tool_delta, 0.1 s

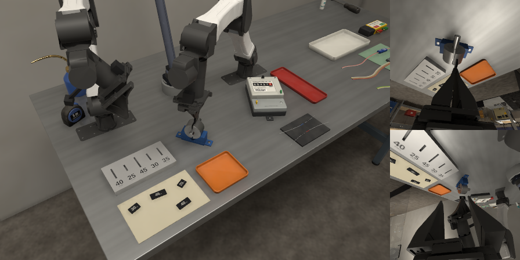R -191 549 638, 61 78 9, -19 4 98, 56. L 8 615 690, -6 98 -19, 94 0 -34, 3. Camera 731, 1 70 71, 100 -1 0

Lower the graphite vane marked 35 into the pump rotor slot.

R500500500500500500499 L501498501500500501497
